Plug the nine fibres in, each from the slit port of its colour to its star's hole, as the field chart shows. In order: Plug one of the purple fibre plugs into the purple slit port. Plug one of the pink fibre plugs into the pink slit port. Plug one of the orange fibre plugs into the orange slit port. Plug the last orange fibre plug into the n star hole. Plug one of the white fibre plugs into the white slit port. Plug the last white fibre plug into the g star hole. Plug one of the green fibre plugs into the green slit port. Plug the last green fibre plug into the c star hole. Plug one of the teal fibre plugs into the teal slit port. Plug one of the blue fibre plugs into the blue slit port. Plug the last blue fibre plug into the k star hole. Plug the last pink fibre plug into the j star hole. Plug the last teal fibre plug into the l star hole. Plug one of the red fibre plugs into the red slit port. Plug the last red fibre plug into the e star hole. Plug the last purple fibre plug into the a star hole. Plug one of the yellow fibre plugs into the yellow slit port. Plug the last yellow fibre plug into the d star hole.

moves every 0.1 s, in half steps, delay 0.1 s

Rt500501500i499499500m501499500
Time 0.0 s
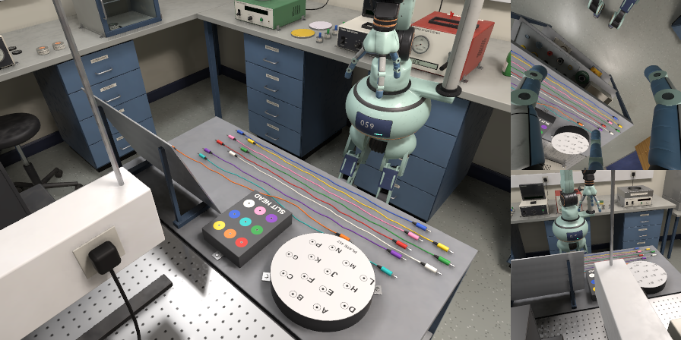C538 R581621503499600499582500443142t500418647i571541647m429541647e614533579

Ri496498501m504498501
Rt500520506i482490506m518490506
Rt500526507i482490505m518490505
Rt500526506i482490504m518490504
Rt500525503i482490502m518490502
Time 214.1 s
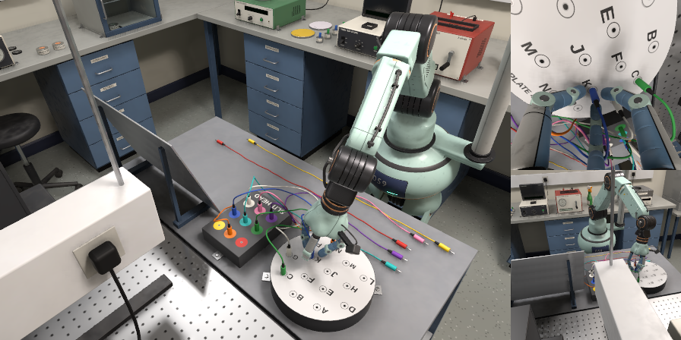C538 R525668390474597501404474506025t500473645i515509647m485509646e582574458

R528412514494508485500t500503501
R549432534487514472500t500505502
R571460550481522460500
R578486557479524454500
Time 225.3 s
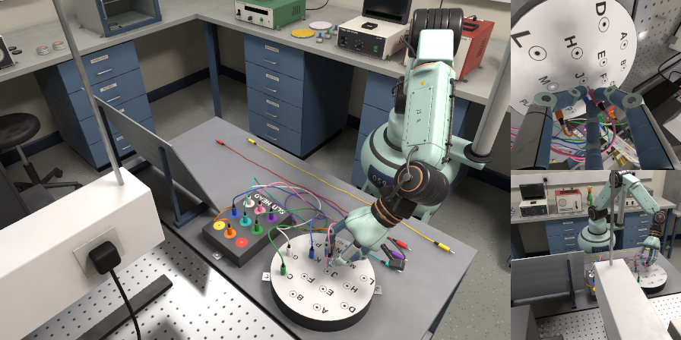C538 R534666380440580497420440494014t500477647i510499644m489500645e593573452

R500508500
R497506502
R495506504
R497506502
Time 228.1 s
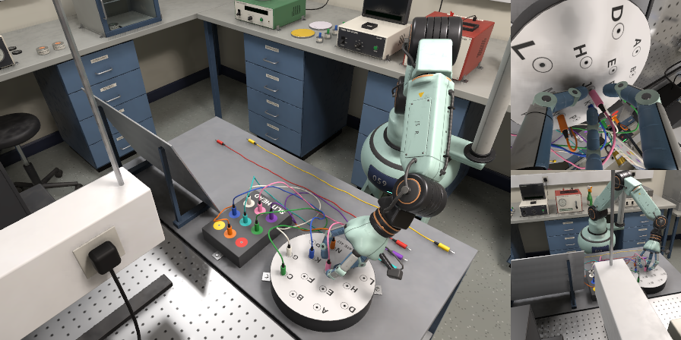C538 R534671380442582499419442493031t500479646i522509645m477510646e591575451

R486494501496502451500t500502500m502501500
R487492499498500452500t500499500i498500500m502499500
R492494499498500470500t500499500
R499498498499500488500
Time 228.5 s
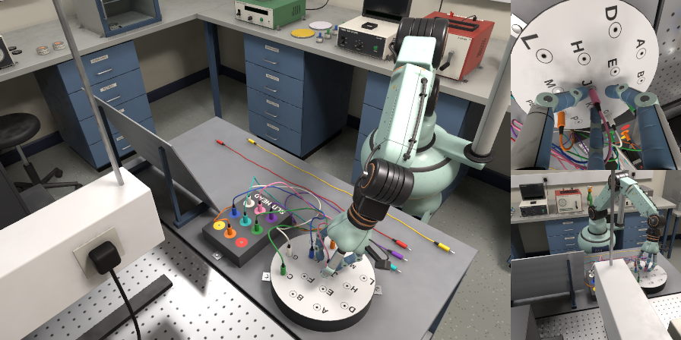C538 R532670380472596499404472494030t500479647i520512646m480512647e584577453

hold
R500500500
hold
Rt500505500i496498500m504498500
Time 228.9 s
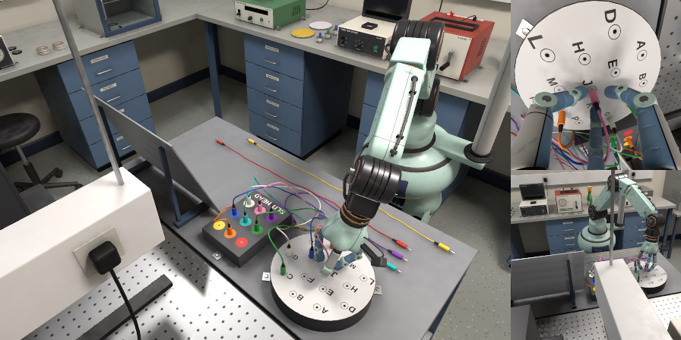C538 R533670379474597498404474494029t500478647i520512646m480511647e584577453

hold
Rt500505500i496498500m505498500
Rt500505500i496498500m505497500
Rt500505500i496498500m505497500
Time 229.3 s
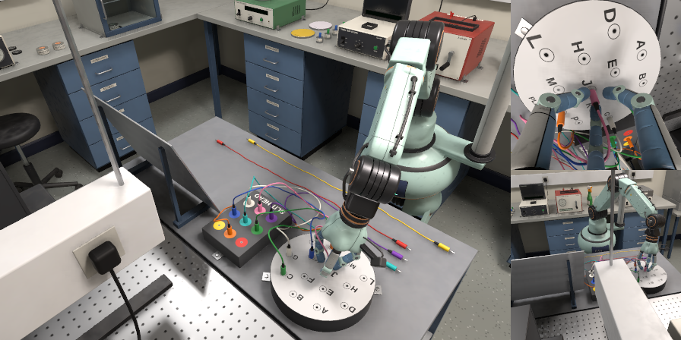C538 R532670379474597498404474494020t500483647i516510646m485509647e584577453

Rt500505500i496497500m505497500
Rt500501500i496497500m505497500
Ri496497500m505497499
Ri496498500m500500499
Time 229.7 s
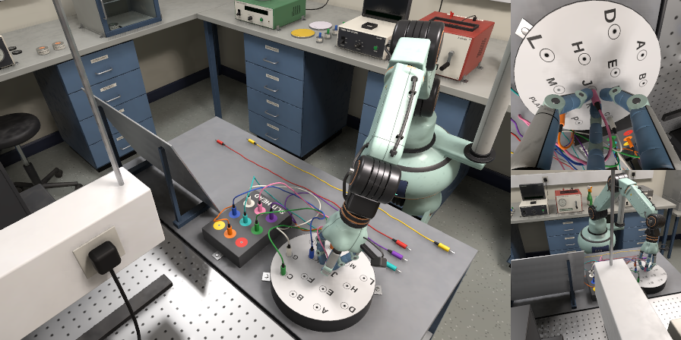C538 R533670379474597498404474494011t500486647i512507647m489506647e584577453

Rt500500499i496498500
R500502500t500508497i493496496m509495496
Rt500517491i482490487m521488487
Rt500521489i477487482m526485482
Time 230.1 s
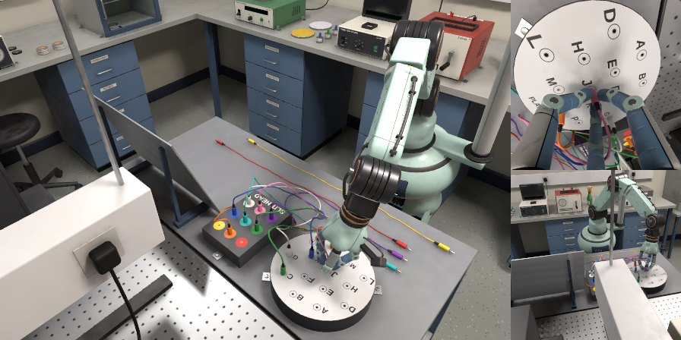C538 R532670380474597498404474494008t500486647i509505647m490506647e584577453

hold
Rt500520489
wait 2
Rt500521488i477487482m525485481
Rt500523486i474485479m528483477
Rt500525484i472484476m531482474
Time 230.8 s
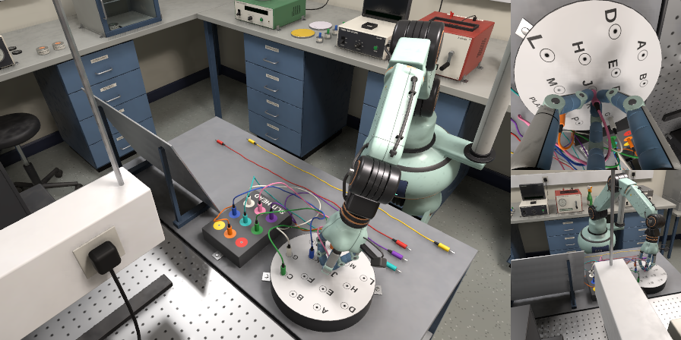C538 R533670380474597498404474494006t500488646i508505646m491506646e584577453

Rt500526483i470483474m532481472
R498504501
R498510501
R498514501
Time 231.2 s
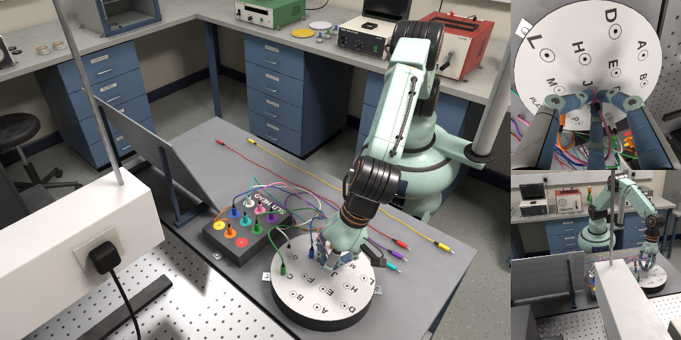C538 R533671380474597498404474494005t500488646i508505646m492506646e584577453

R499518498
R499522498
R498522501
R498518501
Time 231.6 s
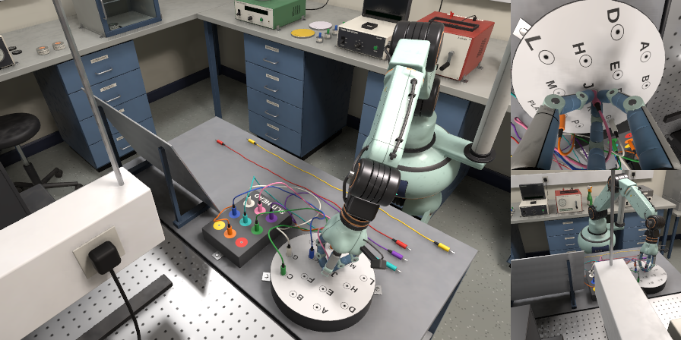C538 R533672380474596498404474494005t500489645i508506646m492506646e584578452

hold
R497510500
R497506500
hold
hold
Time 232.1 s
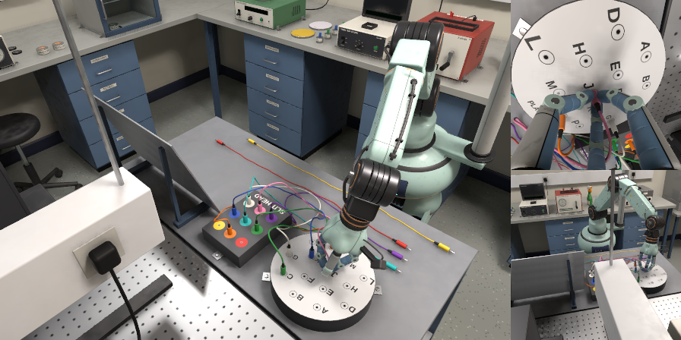C538 R533672380474597498404474494005t500489645i508505646m492506646e584578452

Rt500493498i503502498m500500497
Rt500491497i507504499m493504499
Rt500491497
Rt500488499i507506500m493505500
Rt500495502i504503501m495503501
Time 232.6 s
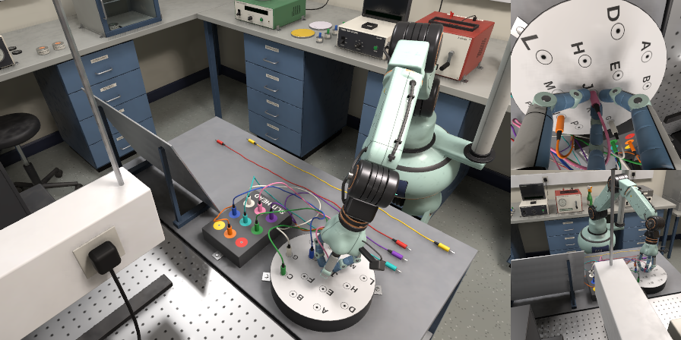C538 R532673380474597498404474494019t500480642i514508644m487509645e584578452

Rt500499504i501500502m499500502
Rt500504505i499498502
R500502500t500508504m502498501
Rt500508503
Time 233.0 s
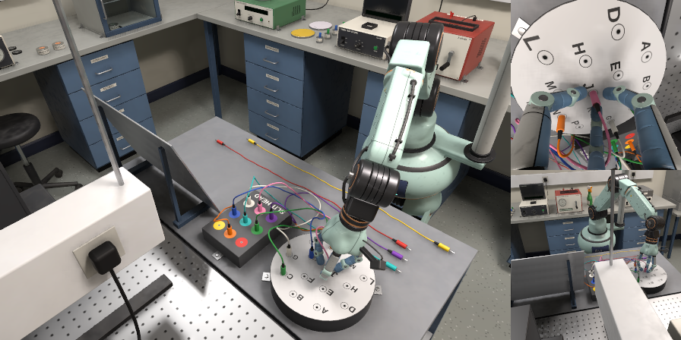C538 R533672380474597498404474494023t500479646i516510646m484510647e584578452

Rt500504502
Rt500496501
Rt500488499
R498500501t500494499i503501500m497501500
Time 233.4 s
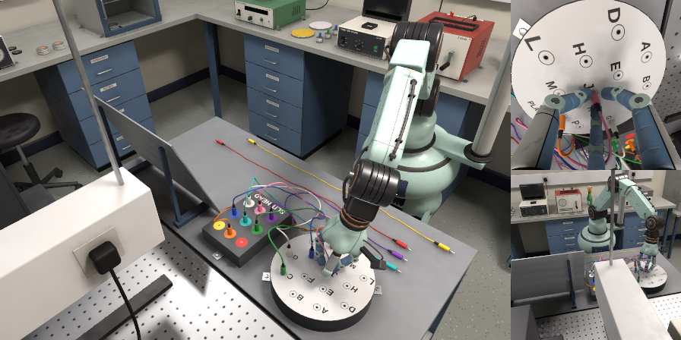C538 R533673380474597498404474494018t500484647i515509646m485509647e584578452

R500480500t500494500
R504456499
R512430503499508498500t500499500i501501500
R521418509498520497500t500501500
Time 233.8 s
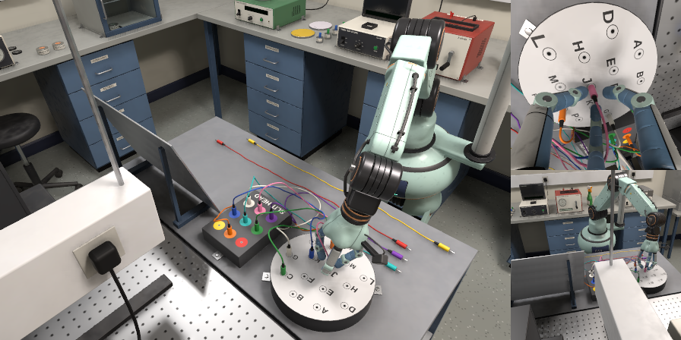C538 R534664380474597498403474496026t500478647i518510646m483510647e585575455

R537430517495536494500
R553454526496548491500
R560478528496554491500
R564496530495556489500
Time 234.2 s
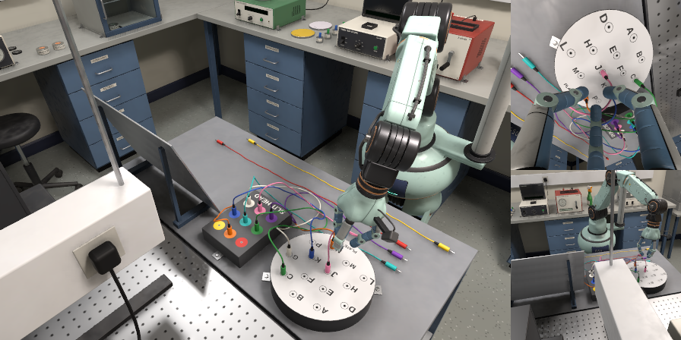C538 R544653385480598502406480528025t500479647i518510646m483510647e590568460

R563508529495554489500
R562514524495556489500
R561524515495556489500
R557532503493554490500
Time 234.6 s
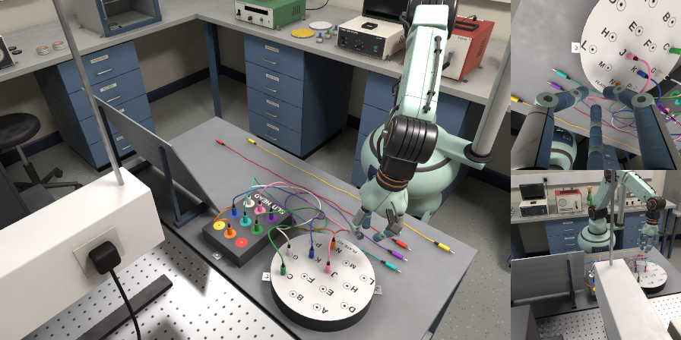C538 R558656390489599503425489565025t500479647i518510646m483510647e594564464

R549542489493554490500
R545552480495556489500
R532560477495552489500
R523562481494544492500
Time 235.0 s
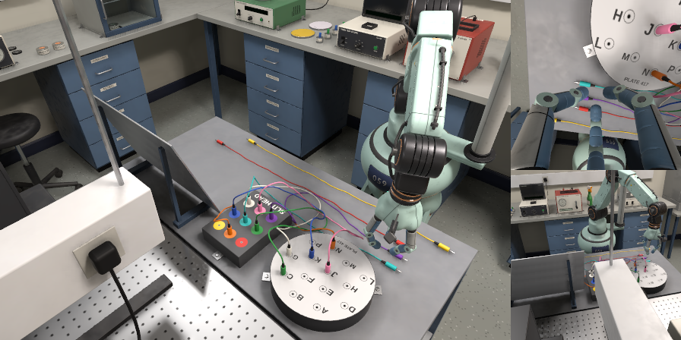C538 R568667386497600502455497589025t500479647i518510646m483510647e594567460

R513558491495530494500
R505546496498514497500
R502526499
hold
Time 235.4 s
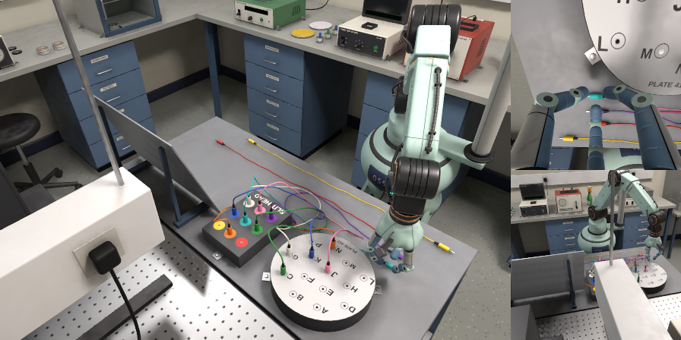C538 R569677385500600500469500595025t500479647i518510646m483510647e592571456

hold
hold
R509508513
R518516524
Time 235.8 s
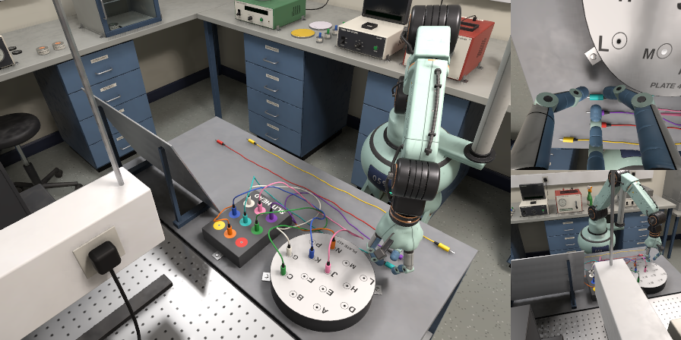C538 R570678386500600500469500595025t500479647i518510646m483510647e593570457

R514518519
R505518506
R500522500
R500526500
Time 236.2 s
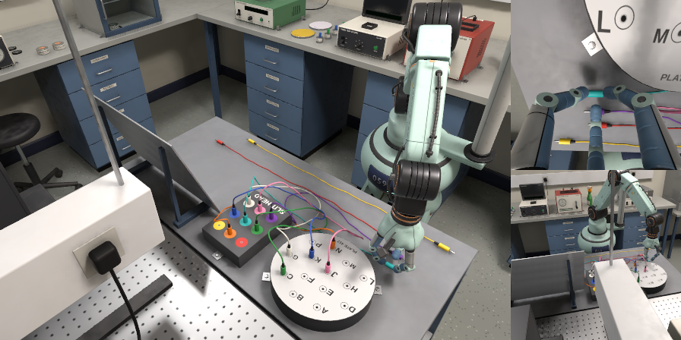C538 R572682388500600500469500595025t500479647i518510646m483510647e593570457

R500524500
R500518500
R500510500
hold
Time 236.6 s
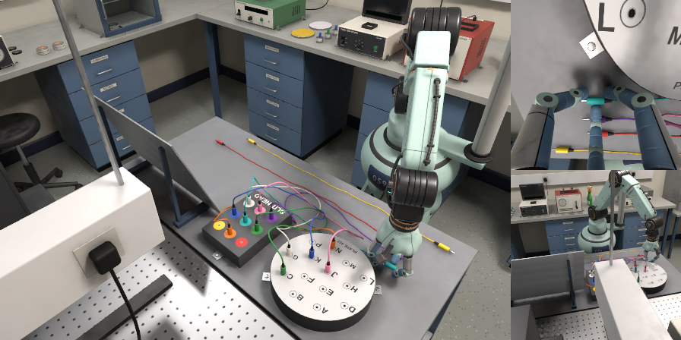C538 R572685388500600500469500595025t500479646i518510646m483510646e592571455

hold
Rt500504500i496498500m504498500
hold
Rt500505500
Rt500504500i496498500m504498500
